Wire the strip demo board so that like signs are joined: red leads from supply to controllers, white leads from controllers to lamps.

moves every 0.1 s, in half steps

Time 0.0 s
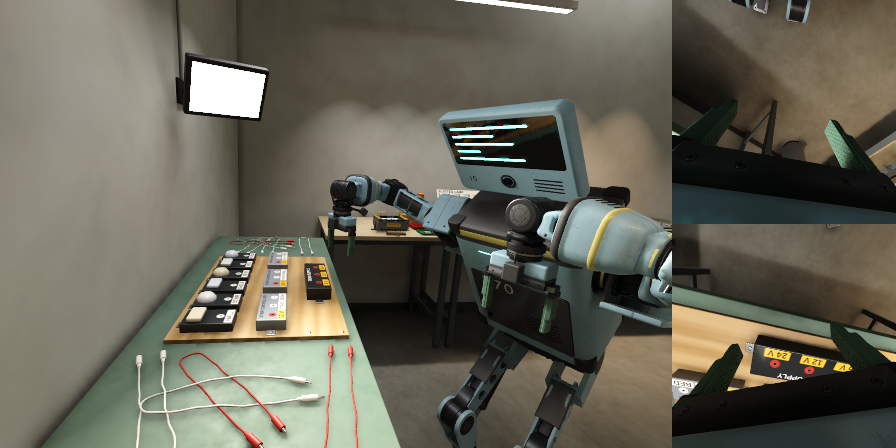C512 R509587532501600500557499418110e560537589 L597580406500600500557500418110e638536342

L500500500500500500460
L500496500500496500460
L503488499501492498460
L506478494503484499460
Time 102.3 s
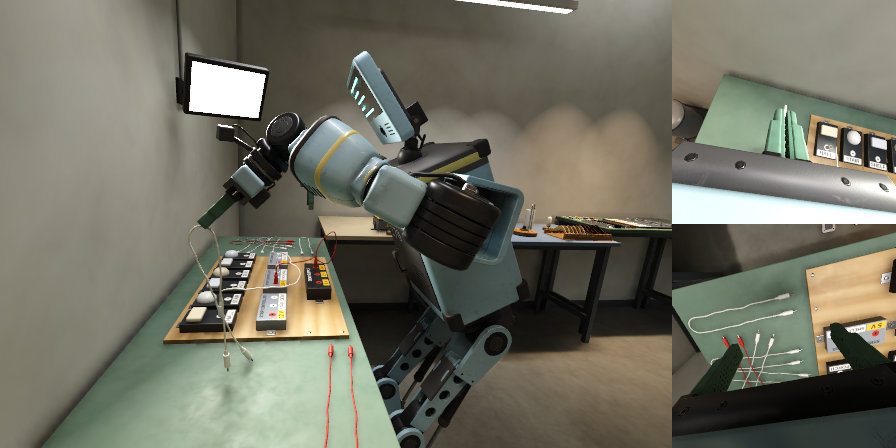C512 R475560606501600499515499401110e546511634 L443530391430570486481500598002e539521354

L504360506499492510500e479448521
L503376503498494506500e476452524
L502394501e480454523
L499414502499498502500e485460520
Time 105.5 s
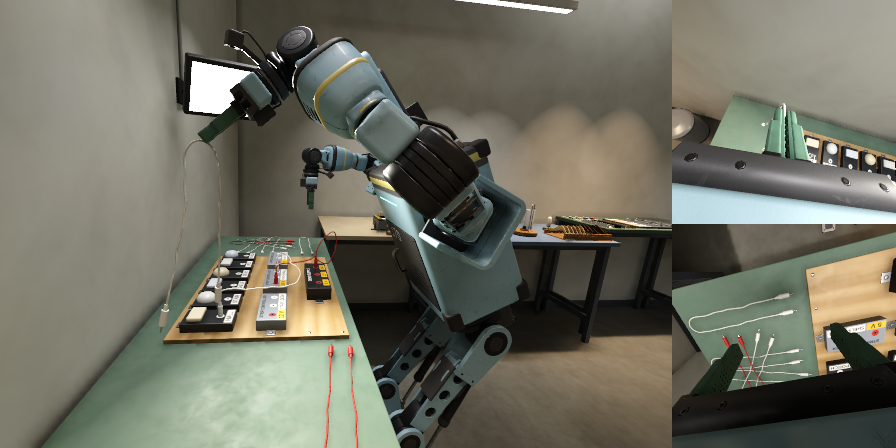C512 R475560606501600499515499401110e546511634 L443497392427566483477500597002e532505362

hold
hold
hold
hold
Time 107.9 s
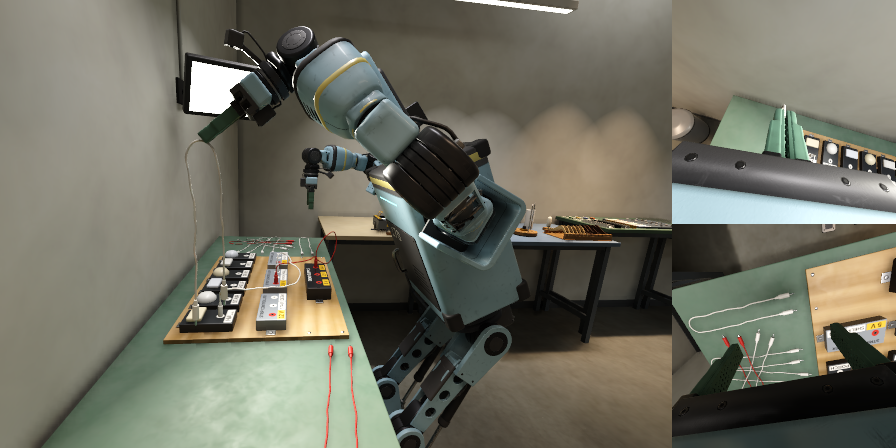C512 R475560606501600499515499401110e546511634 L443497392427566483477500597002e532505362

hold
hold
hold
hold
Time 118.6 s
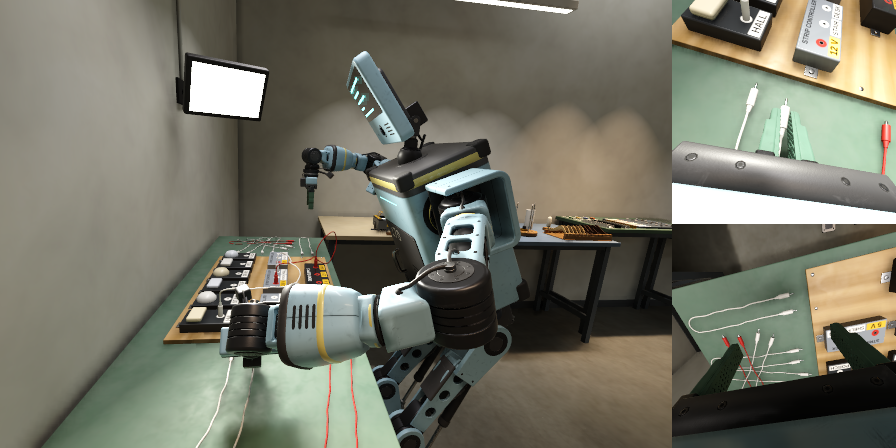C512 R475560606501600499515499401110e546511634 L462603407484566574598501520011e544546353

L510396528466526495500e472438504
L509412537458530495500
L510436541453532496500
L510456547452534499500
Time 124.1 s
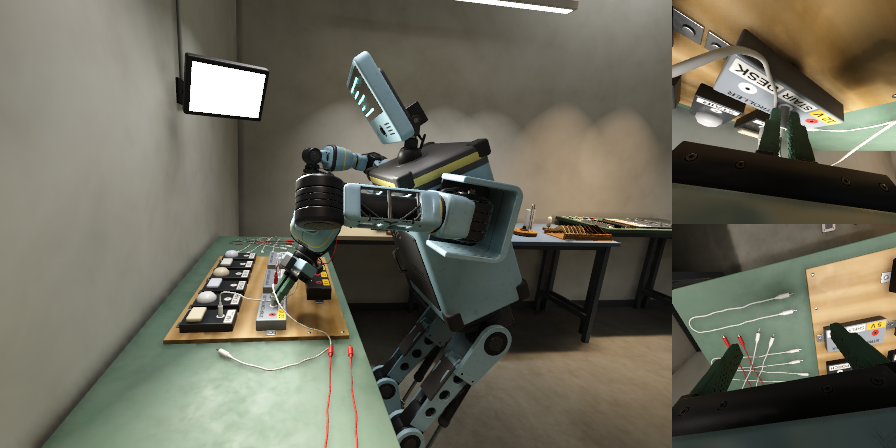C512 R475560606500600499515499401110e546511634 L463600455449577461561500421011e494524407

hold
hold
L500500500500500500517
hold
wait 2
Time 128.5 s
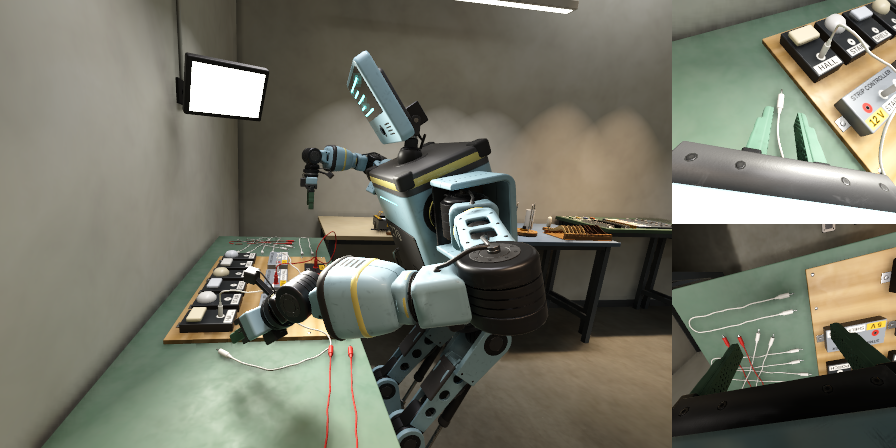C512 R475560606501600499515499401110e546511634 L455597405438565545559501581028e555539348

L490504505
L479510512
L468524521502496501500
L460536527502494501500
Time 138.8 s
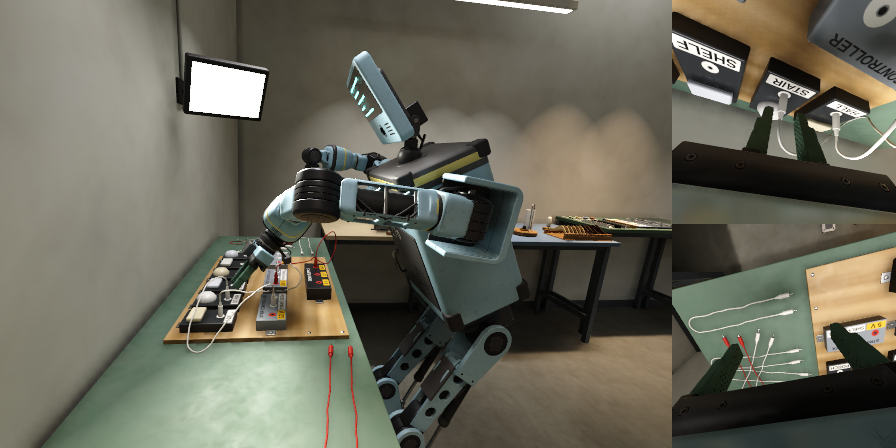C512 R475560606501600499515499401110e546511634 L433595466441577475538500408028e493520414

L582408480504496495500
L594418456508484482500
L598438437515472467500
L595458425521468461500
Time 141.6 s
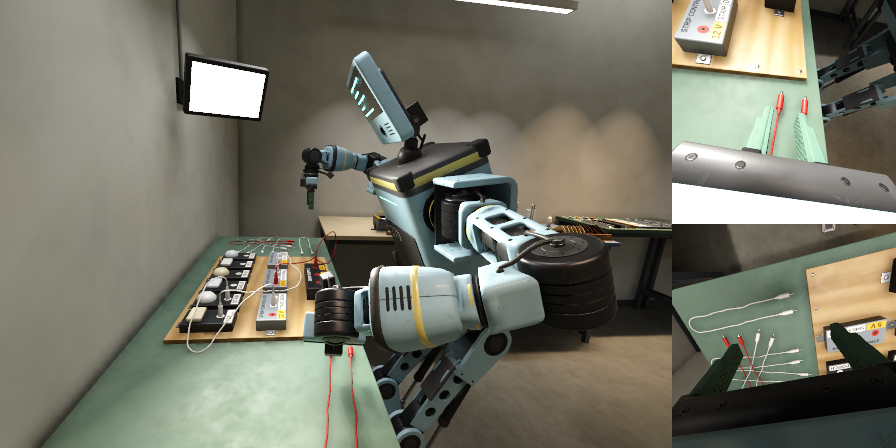C512 R475560606501600499515499401110e546511634 L504597408500565576600500499028e573535346

L497510522
L497522537502500501500
L496534545
L499544544e466506502
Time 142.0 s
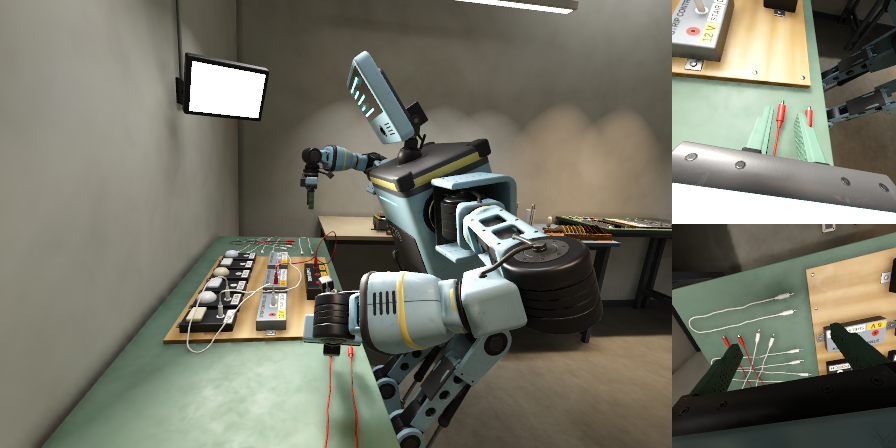C512 R475560606501600499515499401110e546511634 L504602414500564577600501499028e569536346

L497546535500498500500
L497542524
L500536513
L501526504
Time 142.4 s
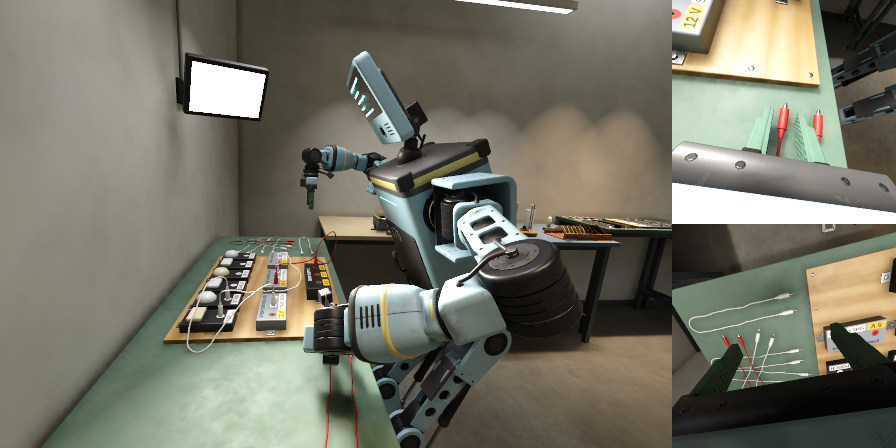C512 R475560606501600499515499401110e546511634 L503611420500564577600500500028e563538347

L499516502
hold
hold
hold
L500506500500500500473
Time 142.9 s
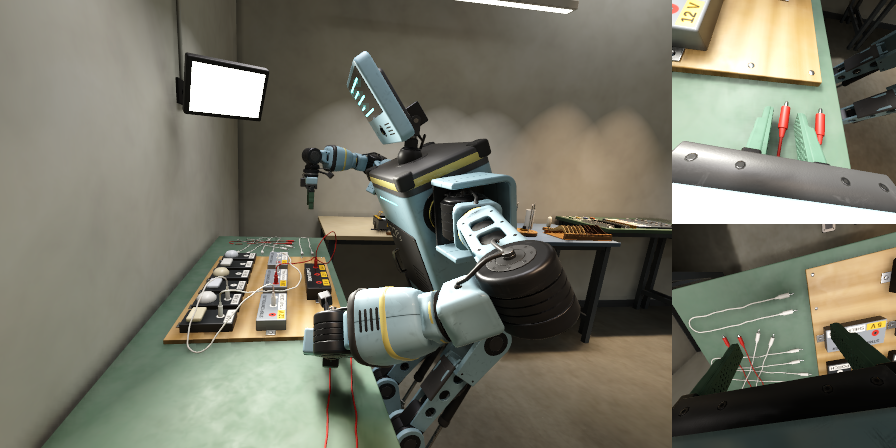C512 R475560606501600499515499401110e546511634 L503612420500564577600500500028e562539347

hold
hold
hold
hold
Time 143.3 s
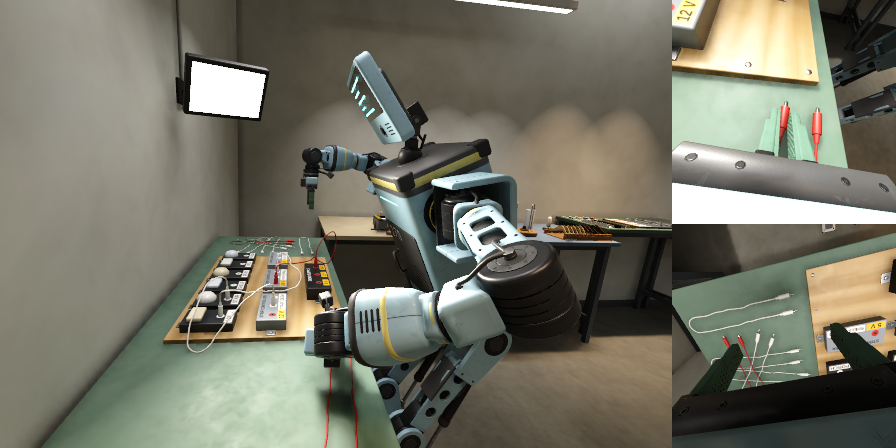C512 R475560606500600499515499401110e546511634 L504612420501564577600499499011e562539347

hold
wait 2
L495494503
L495480503
L497454501497502501500
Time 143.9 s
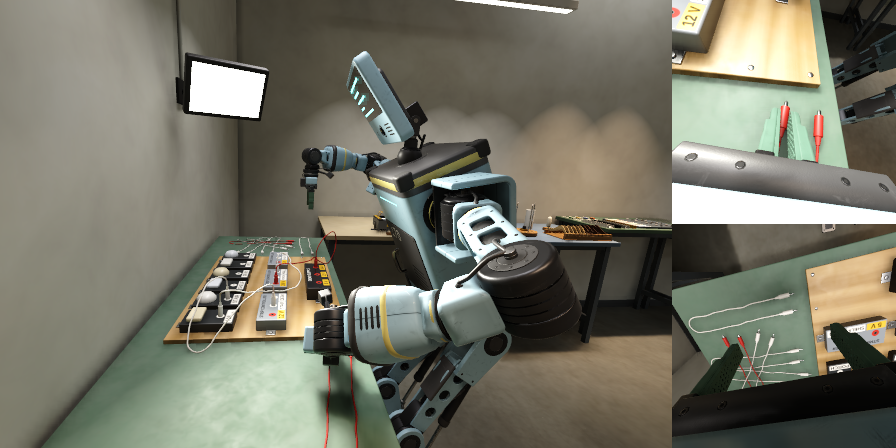C512 R474560606501600499515499401110e546511634 L503611421500564577600500500011e563538347

L499430502494504500500
L494408506481512500500
L488398511466520502500
L481410515457524503500e441458508
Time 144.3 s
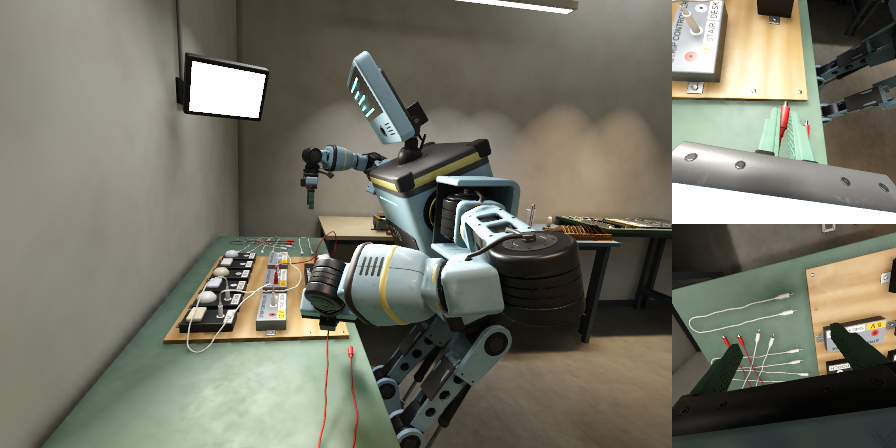C512 R475560606500600500515499401110e546511634 L502592422505574567600501492011e563533346

L473432519454526506500e414454519
L466452521453526508500
L464466522455526511500
L461474523455526515500
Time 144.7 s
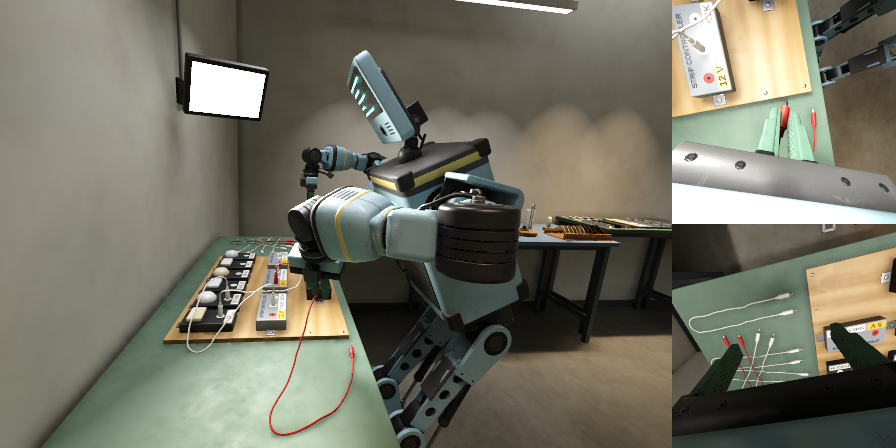C512 R475560606501600500515499401110e546511634 L495581426510593536596500472011e544524352

L460480525455526517500
L458484526457526518500
L456488526458526520500e417452568
L454492525459526523500e428452569
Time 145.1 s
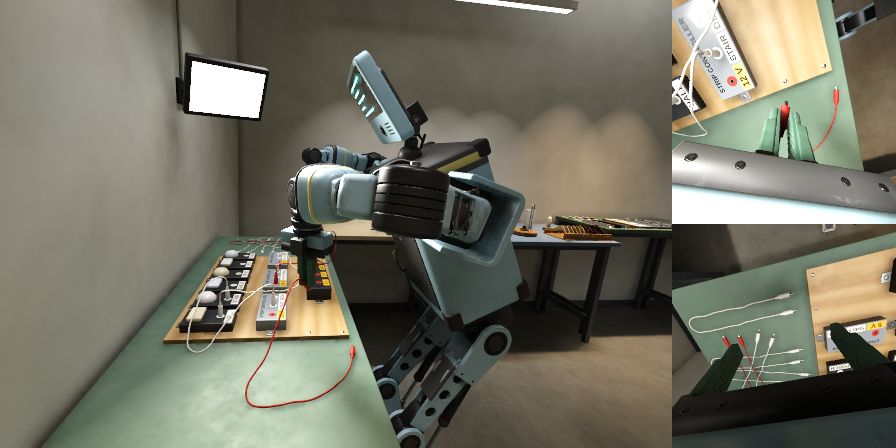C512 R475560606501600500515500401110e546511634 L486577431501600503589501454011e525514364

L452496527459528525500
L452498527460528527500
L454504527462526528500
L454510527465526531500
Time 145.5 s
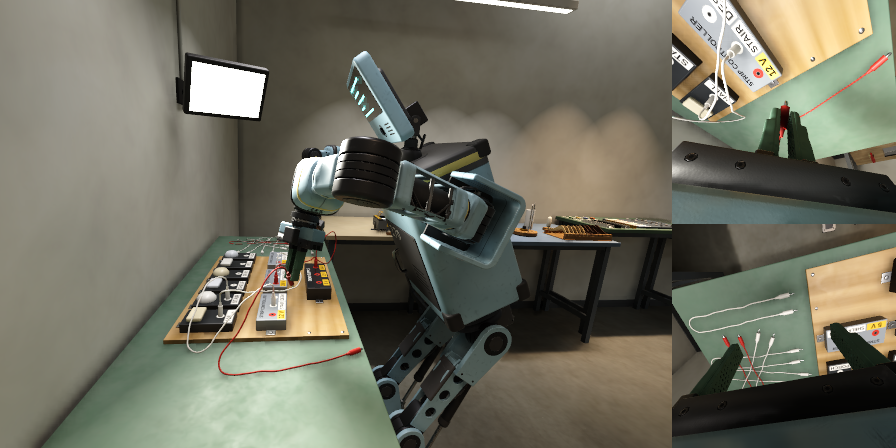C512 R475560606501600500515499401110e546511634 L475577437480595475577500437011e511507380

L454518527466526533500
L459532525469526532500
L466544521474522529500
L477554514483514520500
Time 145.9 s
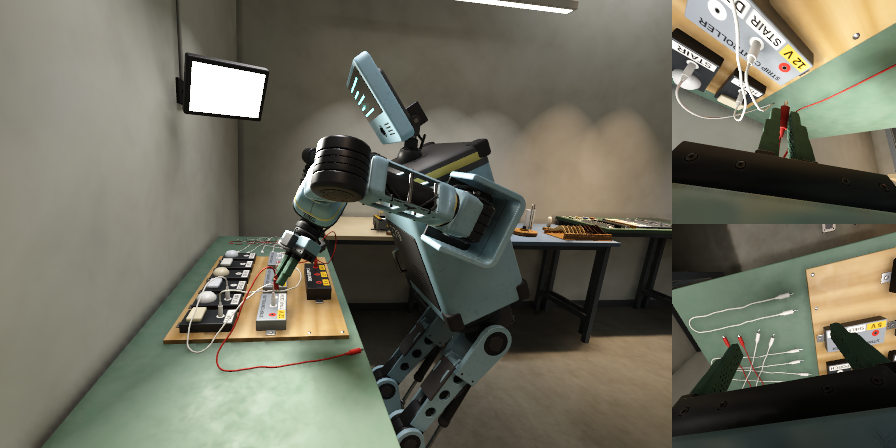C512 R475560606501600500515499401110e546511634 L466583442453579461564500423011e502508394

L487558506493508508500
L495546503
L498528499
L500512500500500500500
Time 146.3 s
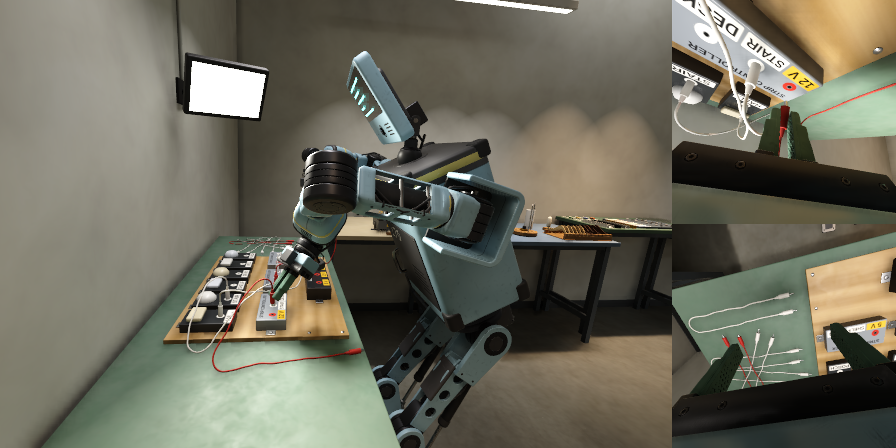C512 R474560606501600499515499401110e546511634 L465592443449576460561500421011e499514398

L500504500
Le499492504
hold
hold
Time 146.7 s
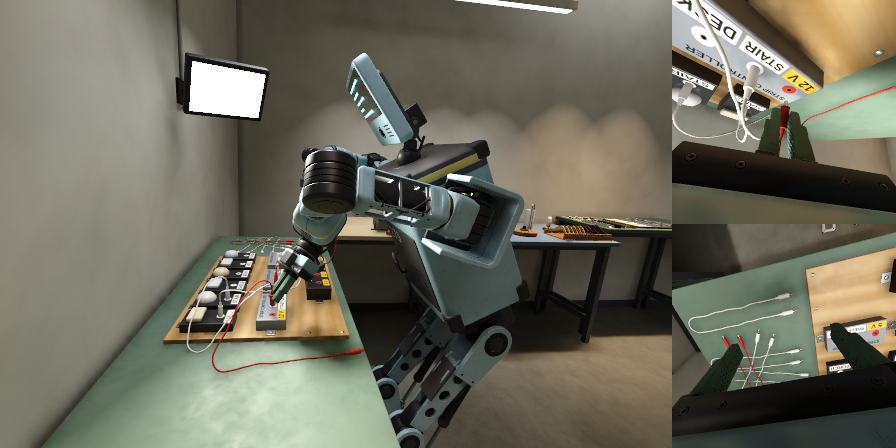C512 R475560606501600499515499401110e546512634 L465593443449576460561500421011e498513398

hold
hold
L500504500
L500508500
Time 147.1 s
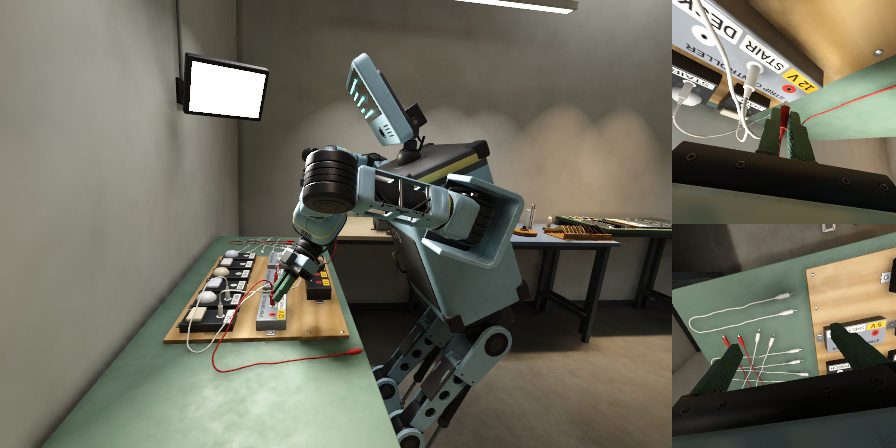C512 R475560606500600499515499401110e546512634 L465593443449576460561500421011e498513398

L501512498
L501514498
L501514498
L500512500
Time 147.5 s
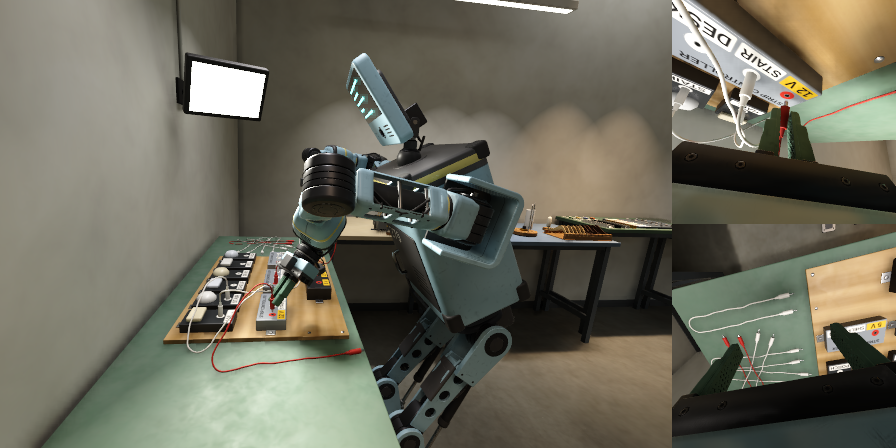C512 R475560606501600499515499401110e546512634 L465596442449576460561500421011e498515398

L499512502
L500512500
L500514500
L500512500
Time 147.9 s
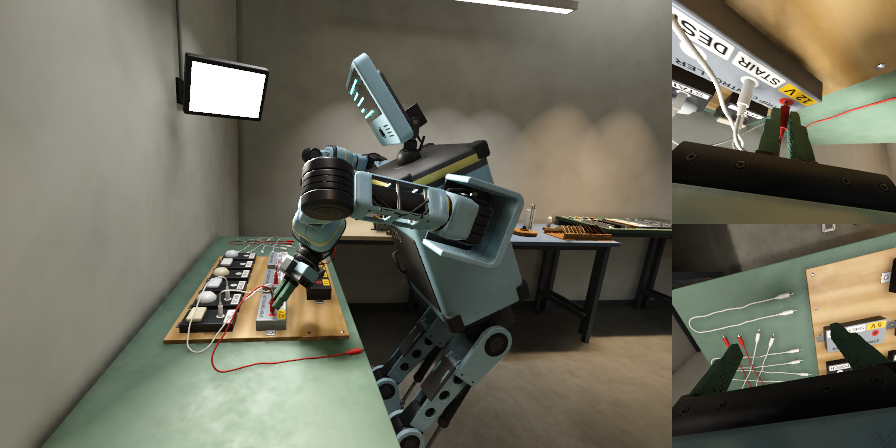C512 R475560606500600499515499401110e546512634 L465598443449576460562500421011e497517399

L500510500
hold
hold
hold
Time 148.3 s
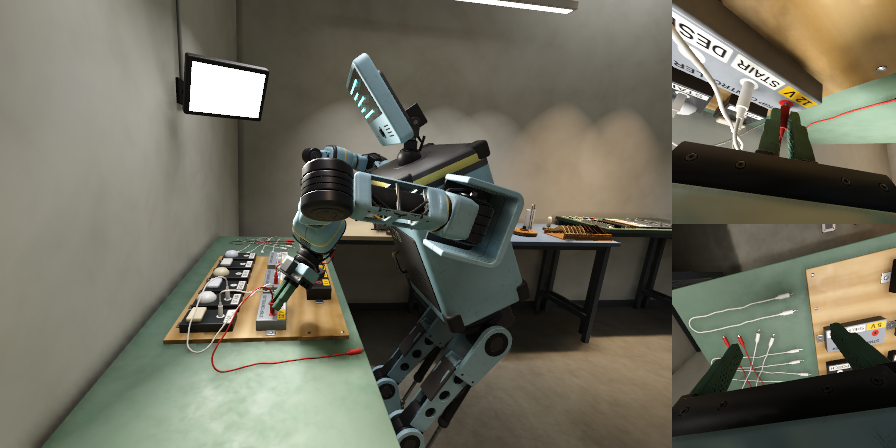C512 R475560606500600499515499401110e546512634 L465599443448575459562500421011e497517399

hold
hold
L500512500
L500514500
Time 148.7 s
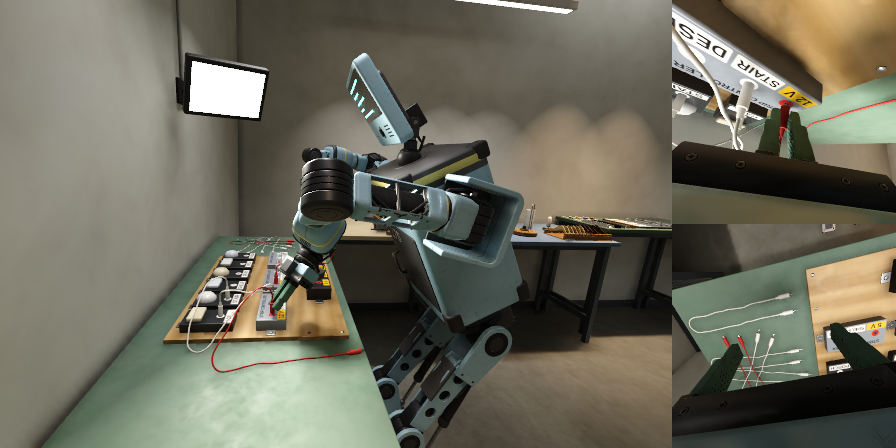C512 R475560606500600499515499401110e546512634 L465599443448575459562500421011e497517399

hold
hold
L498518499
L498522499
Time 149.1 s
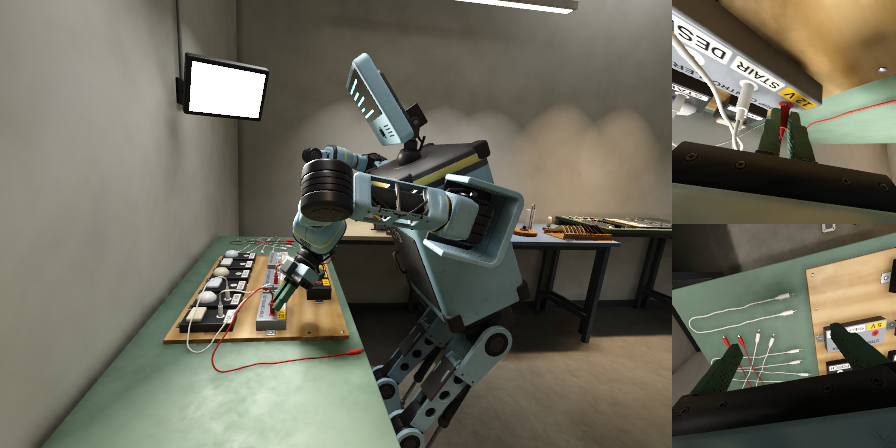C512 R475560606500600499515499401110e546512634 L465600443448575459562500421011e497518400

L498524499
L498524499
hold
hold
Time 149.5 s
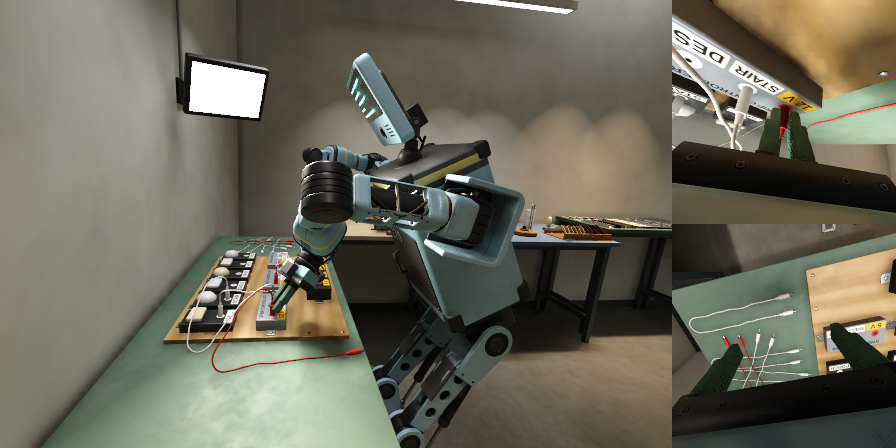C512 R475560606500600499515499401110e546512634 L465600443447574459562500421011e497518400

hold
L498528499
L498530499
hold
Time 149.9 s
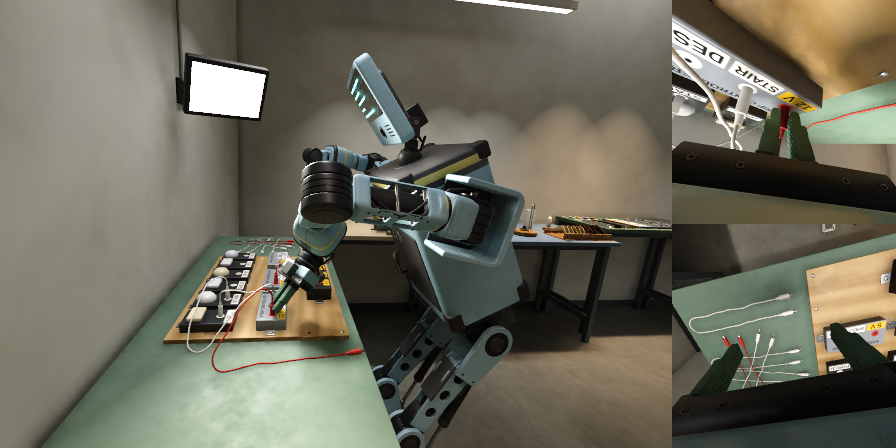C512 R475560606500600499515499401110e546512634 L465600443447574458562500421011e496519401

hold
L500522500
L500512500
L500504500
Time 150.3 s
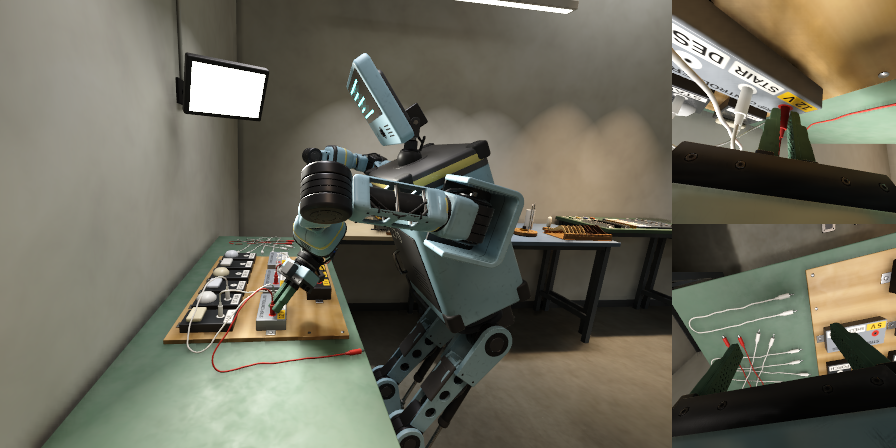C512 R475560606501600499515499401110e546512634 L465600443447574459562500421011e497518400

L500496500
L500494500
hold
hold
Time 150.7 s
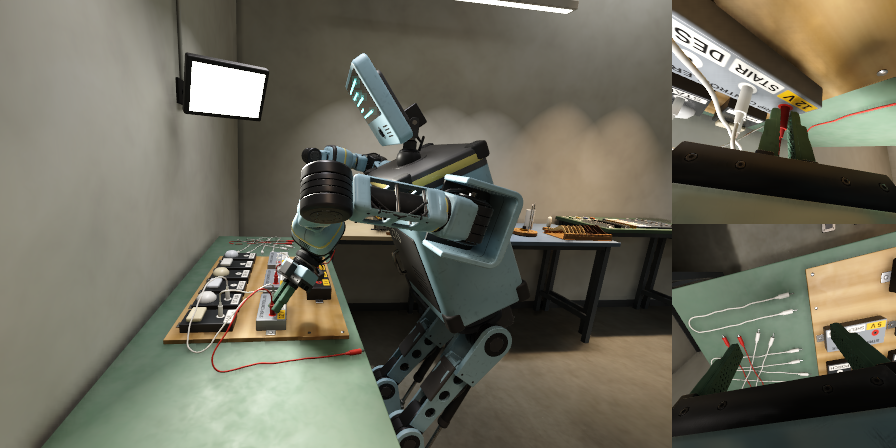C512 R474560606501600499515499401110e546512634 L465600442449576460561500421011e497518399

L502500501500500500500
hold
hold
hold
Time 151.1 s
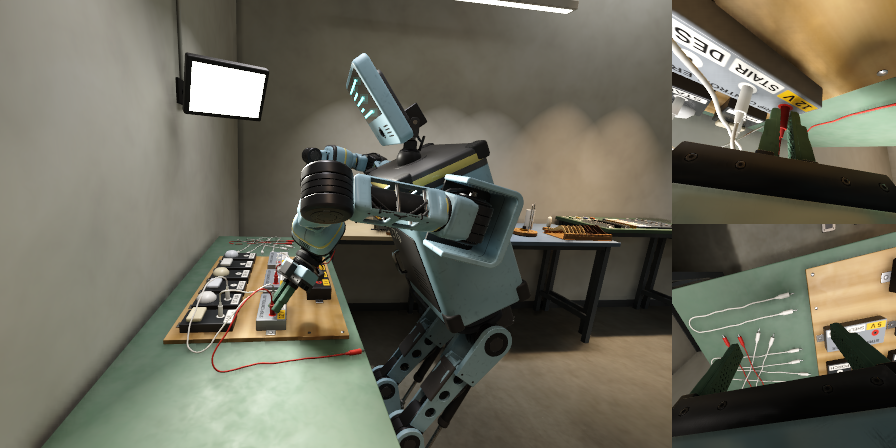C512 R475560606500600499515499401110e546512634 L465600442449576460561500421011e497518399

L500500500
hold
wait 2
L500500500500500500516
hold
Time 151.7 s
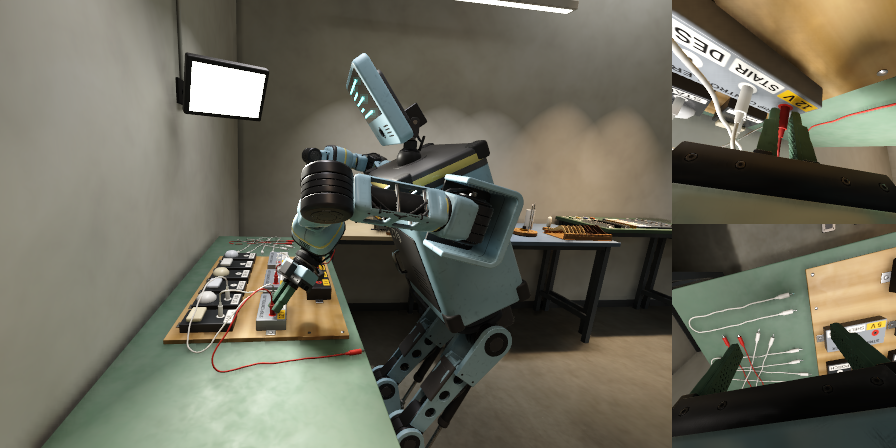C512 R475560606501600499515499401110e546512634 L465600442449576460561500421021e497518399

hold
hold
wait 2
L505488504
L512474508499500502500
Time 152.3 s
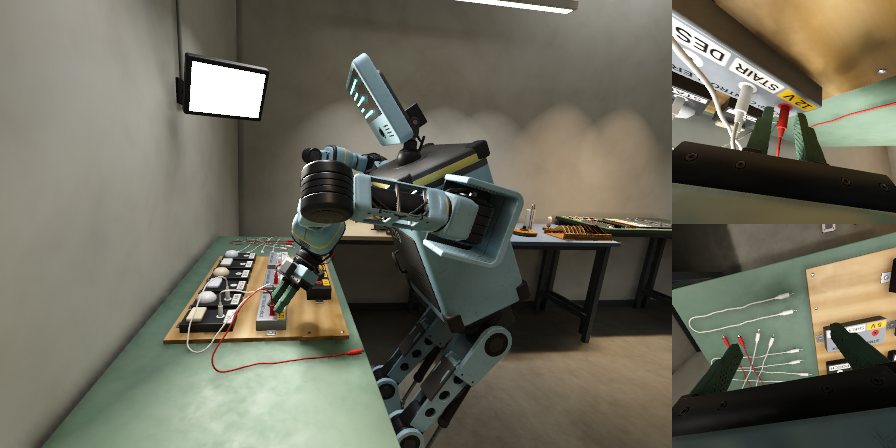C512 R475560606501600499515499401110e546512634 L465600442449576460561500421027e497517399

L525454514
L536436518
L548414507501496496500
L557402491507492490500
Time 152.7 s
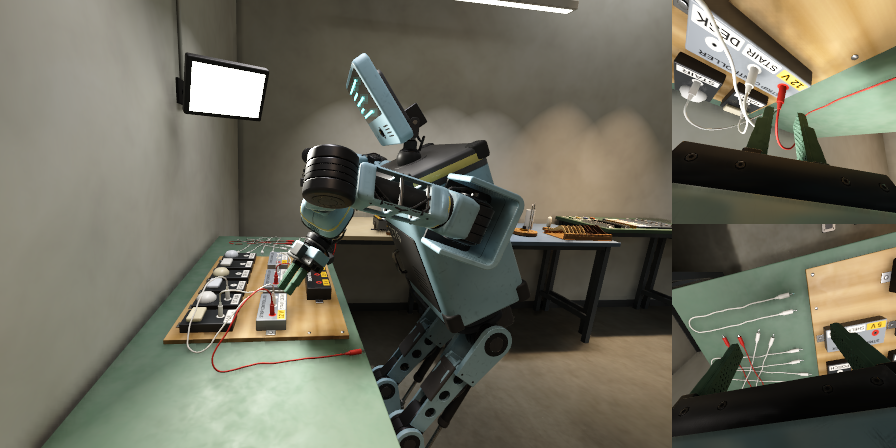C512 R474560606501600499515499401110e546512634 L472586445449577460562500422027e500509398

L559416466517484478500
L556440444529476469500
L552466430534472465500e583500384
L553478427536470465500e593514385
